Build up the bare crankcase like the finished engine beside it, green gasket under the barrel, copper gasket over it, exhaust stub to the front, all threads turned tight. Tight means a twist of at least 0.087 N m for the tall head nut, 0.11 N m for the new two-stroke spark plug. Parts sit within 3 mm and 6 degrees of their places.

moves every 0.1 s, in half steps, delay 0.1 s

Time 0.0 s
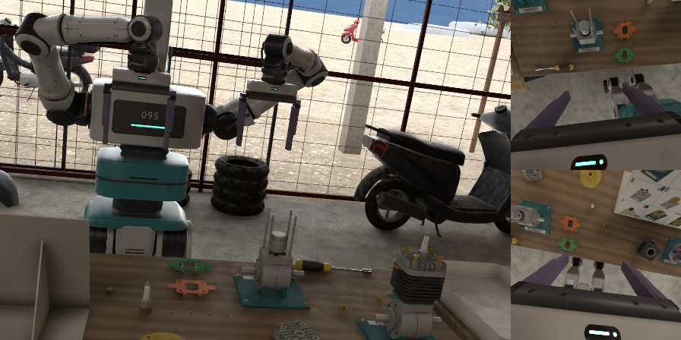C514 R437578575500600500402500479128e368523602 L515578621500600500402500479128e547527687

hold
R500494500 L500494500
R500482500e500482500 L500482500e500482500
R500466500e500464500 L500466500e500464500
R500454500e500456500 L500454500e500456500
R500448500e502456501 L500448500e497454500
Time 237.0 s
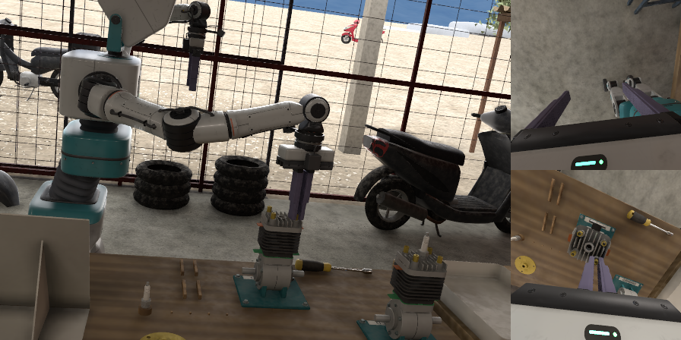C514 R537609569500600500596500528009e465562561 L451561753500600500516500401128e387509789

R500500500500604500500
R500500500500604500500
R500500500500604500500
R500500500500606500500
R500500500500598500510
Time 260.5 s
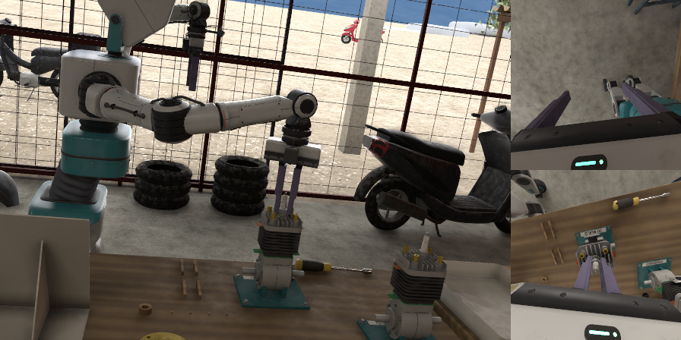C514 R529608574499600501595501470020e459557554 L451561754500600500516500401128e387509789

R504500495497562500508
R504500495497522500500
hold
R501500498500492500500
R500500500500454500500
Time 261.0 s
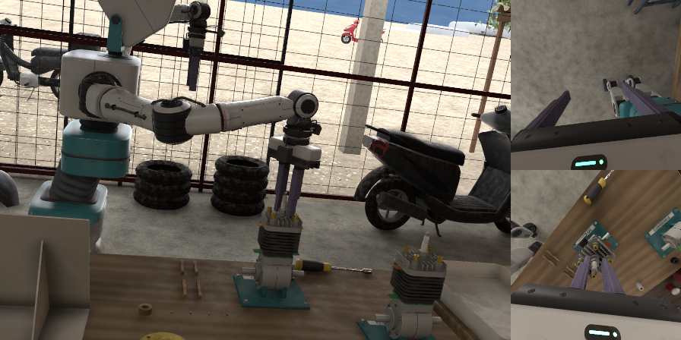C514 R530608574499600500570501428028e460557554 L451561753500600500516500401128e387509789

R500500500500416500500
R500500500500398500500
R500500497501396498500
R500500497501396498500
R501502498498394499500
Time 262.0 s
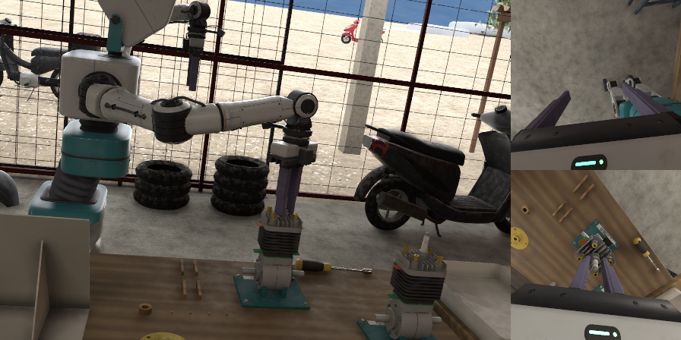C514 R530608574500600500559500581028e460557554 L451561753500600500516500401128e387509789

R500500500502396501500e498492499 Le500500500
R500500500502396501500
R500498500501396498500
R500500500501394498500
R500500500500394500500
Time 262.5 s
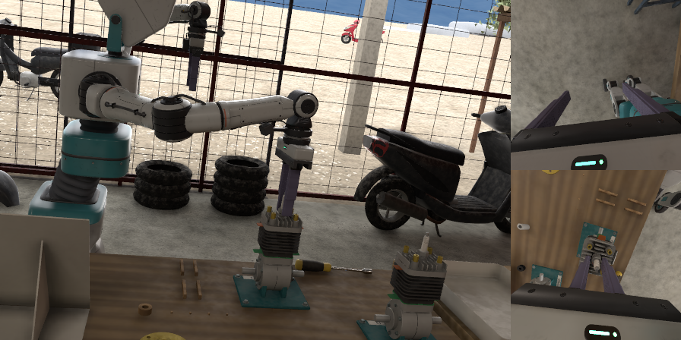C514 R530608574500600500463500593028e459556554 L451561753500600500516500401128e387509789

R500500500500396500500
R500500500500396500500
R500500500500396500500
R501500498500396500500
R501500498500394500500
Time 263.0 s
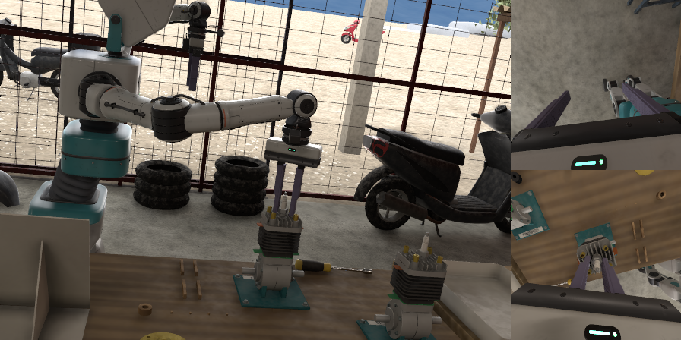C514 R530608574500600500402500519028e459556554 L451561753500600500516500401128e387509789

R501500498500394500500
R501502498500396500500
R501500498500396500500
R500500500500396500500
R499500502500402500472
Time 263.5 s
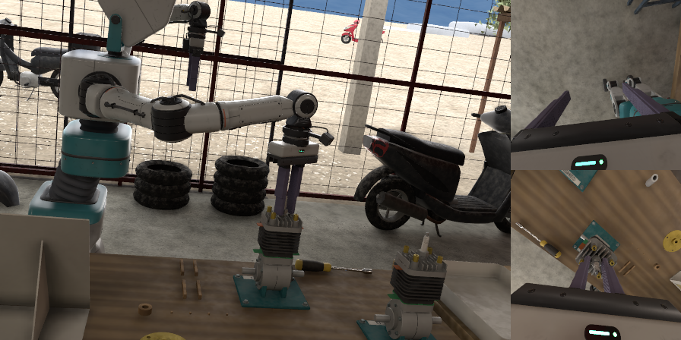C514 R530608574500600500431500427028e459556554 L451561753500600500516500401128e387509789

R500500500500438500500
R500500500500476500500
hold
hold
hold
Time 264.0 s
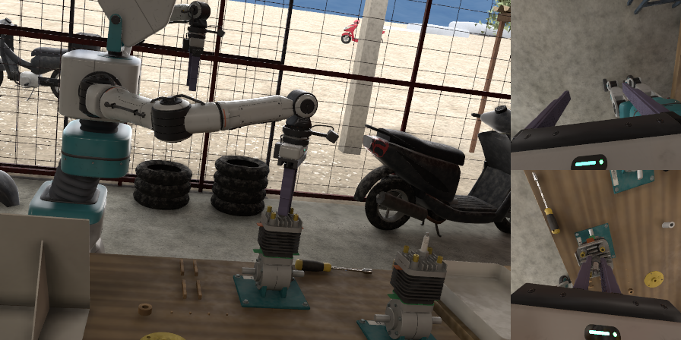C514 R530608574500600500473500404020e459556554 L451561753500600500516500401128e387509789

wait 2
R500500500500546500500e500492500
R500500500500592500500
R502500501500608500500
R502500501500608500500
R502500504500608500500
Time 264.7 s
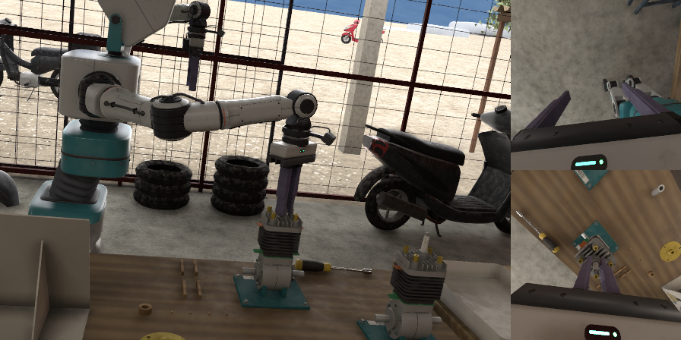C514 R530608573500600500426500432020e459555554 L451561753500600500516500401128e387509789

R502500504500608500500
R505500504500608500500
R506500505500608500500
R506500505500608500500
R509500505500608497500
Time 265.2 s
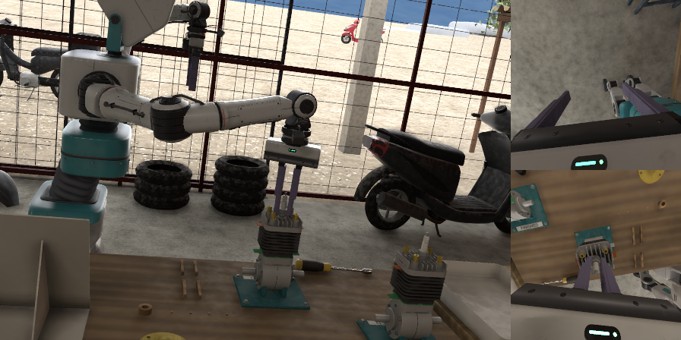C514 R529608573499600500404499529020e459556554 L451561753500600500516500401128e387509789

R509500505500608497500
R510500503500608497500e499494502
R512500502500608497500
R512500502498608496500
R513500500497610497500
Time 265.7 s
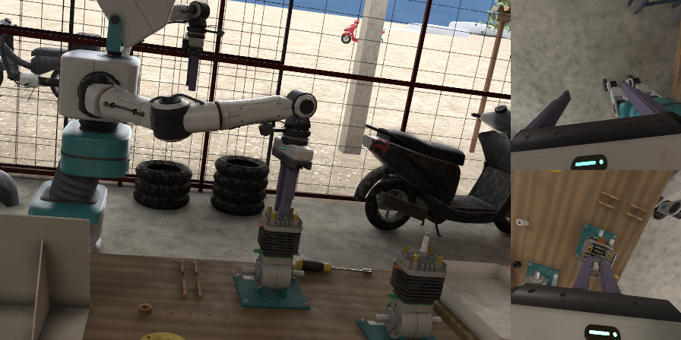C514 R528608574498600501476499597020e459556554 L451561753500600500516500401128e387509789

R513500500497610497500
R513500498498608496500
R513500498498608496500
R511500496497610497500
R511500496497610497500
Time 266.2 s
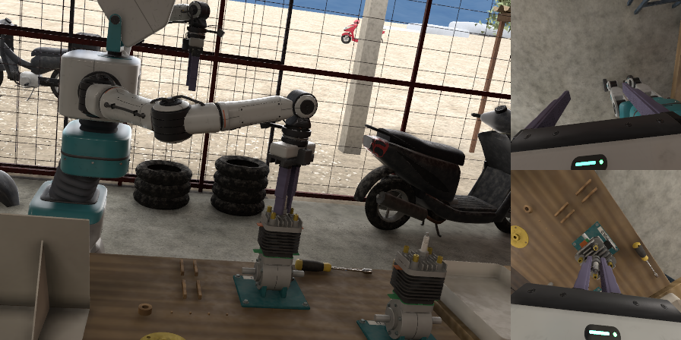C514 R529608574498600501571501570020e459557554 L451561754500600500516500401128e387509789

R510500495496608499500
R508500494496608499500
R508500494496610499500
R506500492496610499500
R505500494496608499500e501496498
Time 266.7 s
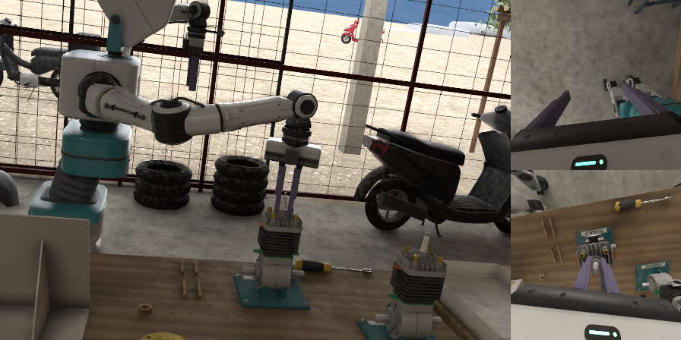C514 R529608574499600501597501474020e460558554 L451561754500600500516500401128e387509789

R505500494497600500510e498496499
R504500495497562500508e500498500
R502500494497522500500
hold
R500500500500492500500
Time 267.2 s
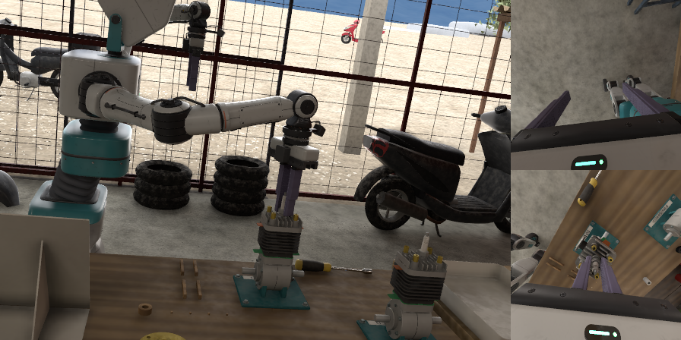C514 R530608574499600500558501418030e460557554 L451561753500600500516500401128e387509789

R499500502500456500500
R500500500500416500500
R501502498500398500500
R501500498500396500500
R500500497500396497500
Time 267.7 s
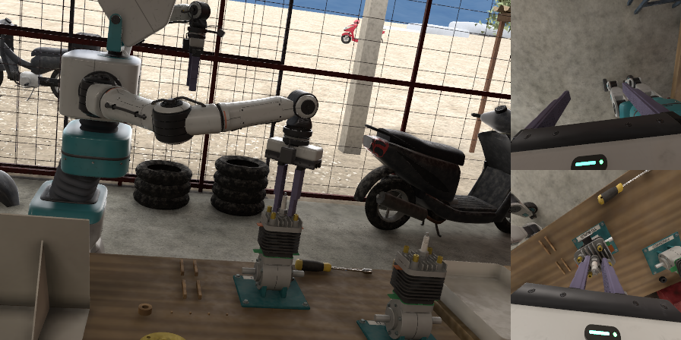C514 R530608574499600500591501459028e460557555 L451561753500600500516500401128e387509789

R501500498501394498500
R501500498500394500500
R501500498500396500500
R501500498500396500500
R500502500501394498500
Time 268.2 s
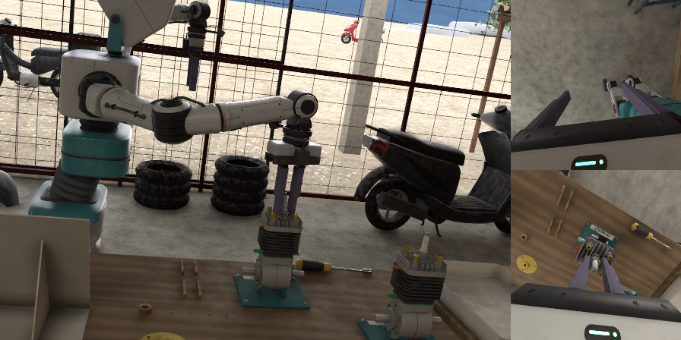C514 R530608574499600500584501555028e460557554 L451561753500600500516500401128e387509789

R500502500501394498500
R500500500500396500500
R500500500500396500500
R500500500500394500500e497492497 Le498500499
R500500500500394500500
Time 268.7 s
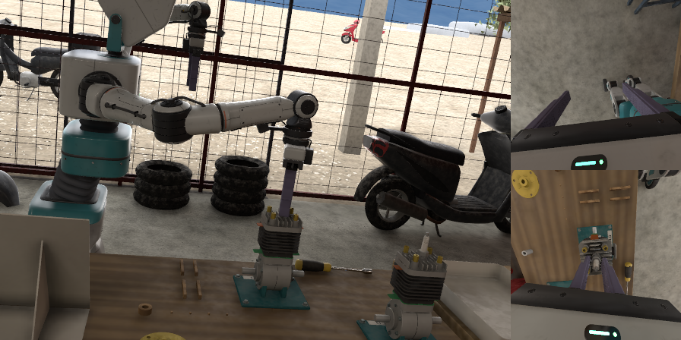C514 R530608574499600500498500600028e460557554 L451561753500600500516500401128e387509789

R502498501501396498500
R500500500500396500500
R498500499500396500500
R500500500502396501500
R501500498500396500500
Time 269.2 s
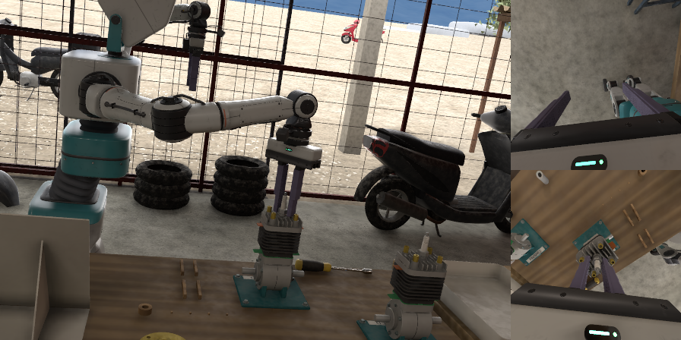C514 R530608574500600500415500552028e459556554 L451561753500600500516500401128e387509789

R501500498500394500500
R501500498500394500500
R500500500500396500500
R500500500500396500500
R500500500500394500500
